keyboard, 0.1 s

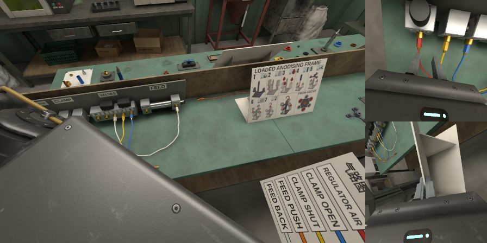R 467 419 -41, -48 79 39, 86 50 7, 3. L -663 625 395, -3 97 24, 99 0 10, 30. Base. Head 33 55. Camera 739, 0 82 57, 100 0 0

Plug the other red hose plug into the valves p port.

R> x3 L> d23 s7 e6
